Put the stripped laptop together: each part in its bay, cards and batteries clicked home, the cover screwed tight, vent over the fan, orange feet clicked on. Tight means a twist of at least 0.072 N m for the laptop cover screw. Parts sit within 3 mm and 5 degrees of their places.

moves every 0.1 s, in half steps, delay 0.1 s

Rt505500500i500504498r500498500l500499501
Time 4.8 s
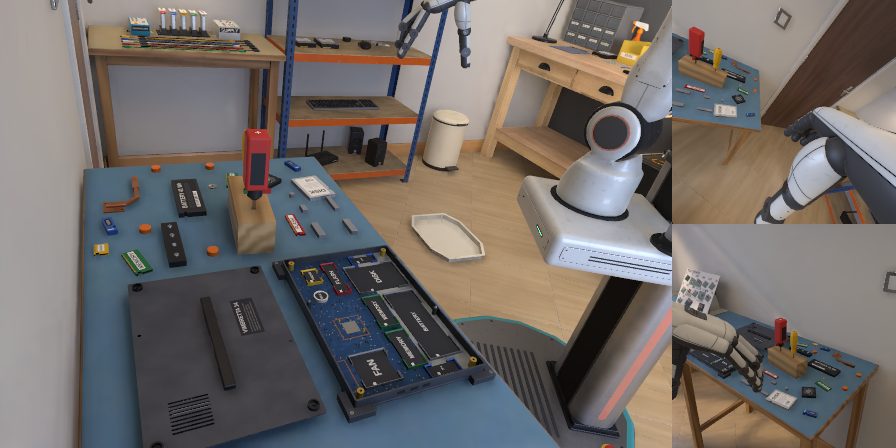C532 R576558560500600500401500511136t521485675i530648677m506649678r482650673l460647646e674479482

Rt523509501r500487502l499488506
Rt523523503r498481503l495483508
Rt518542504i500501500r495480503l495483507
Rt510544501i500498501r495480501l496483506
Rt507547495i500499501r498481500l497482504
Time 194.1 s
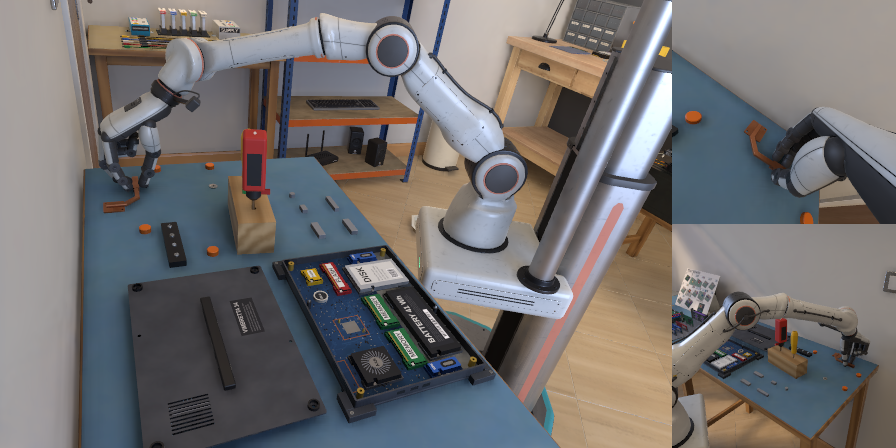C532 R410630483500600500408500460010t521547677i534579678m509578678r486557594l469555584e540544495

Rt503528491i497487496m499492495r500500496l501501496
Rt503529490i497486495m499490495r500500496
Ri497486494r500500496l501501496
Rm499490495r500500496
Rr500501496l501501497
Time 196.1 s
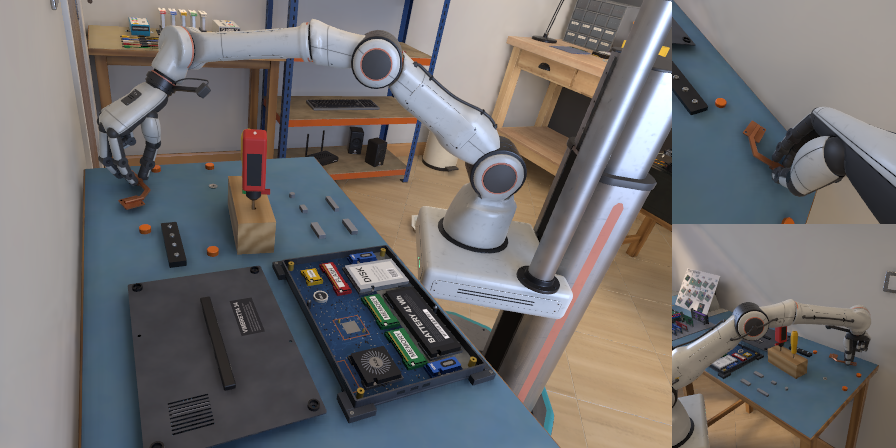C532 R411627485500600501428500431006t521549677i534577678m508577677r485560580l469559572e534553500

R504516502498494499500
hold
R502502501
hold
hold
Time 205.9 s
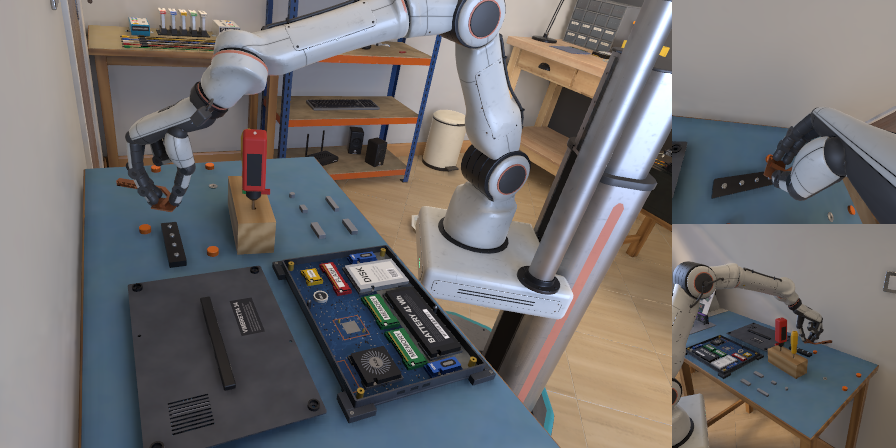C532 R442611439499600501401499514017t519545677i533581678m509586679r486561579l469560572e570521476

R568486438496444498500
R567488440496444498500
R565490443496444498500
R565494443496442498500
R566496446496444498500
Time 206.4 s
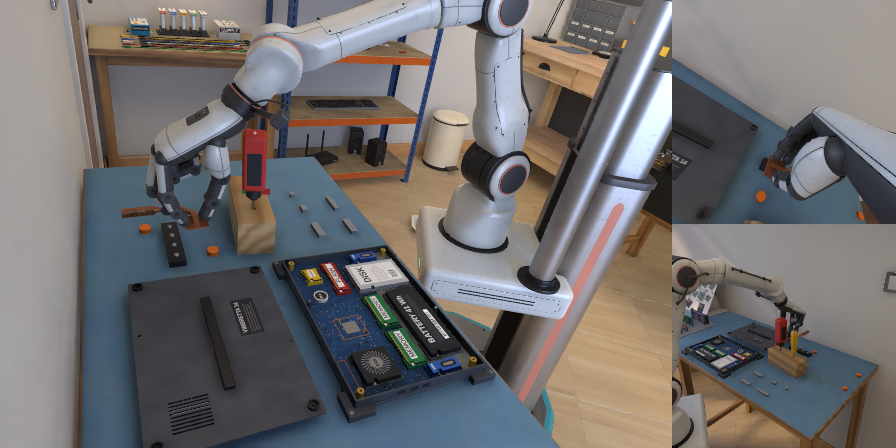C532 R460608422499600501407500462017t519545677i533581678m509586679r486561579l469560572e580516479

R567498444496444498500
R569502445496444498500
R569502448496444498500
R571504449497444496500
R574506448497444496500
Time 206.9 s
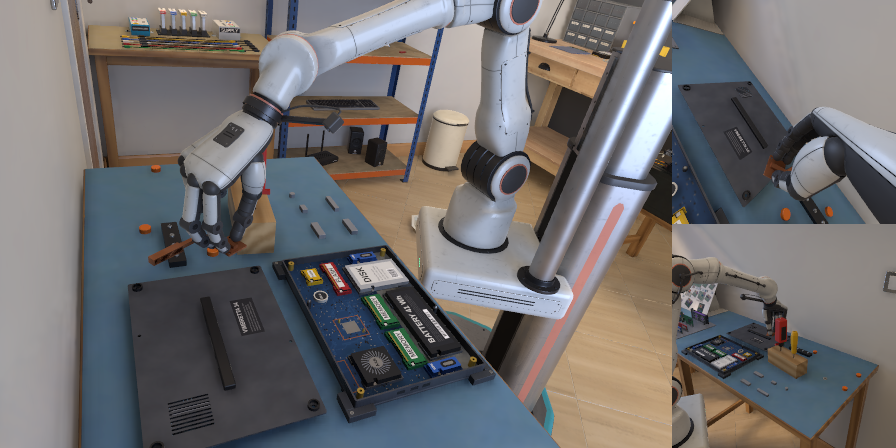C532 R478609407499600501439500421017t519545677i533581678m509586679r486561579l469560572e584515479

R577508450499444497500
R581510452499444497500
R587514457497444496500
R593516460497444496500
R600520468497446496500
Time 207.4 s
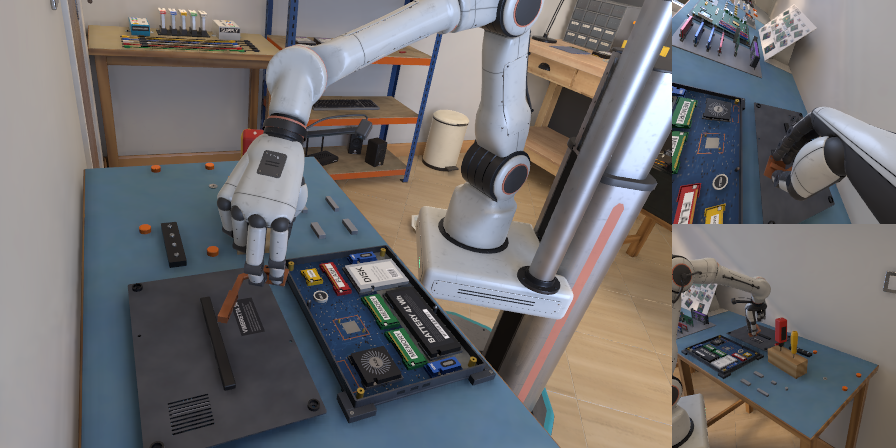C532 R499612393499600501487501401017t519545677i533581678m509586679r486561579l469560572e584516476

R602524476499448497500
R598530489499454497500
R587532497500462496500
R563536503500474496500
R539536507499486497500
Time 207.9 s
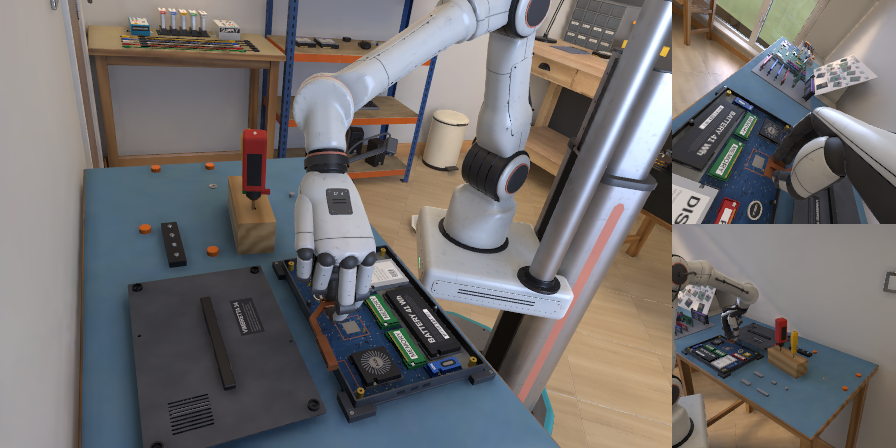C532 R524619388499600500531501405017t519545677i533581678m509586679r486561579l469560572e587515475

R520522506
hold
hold
hold
hold
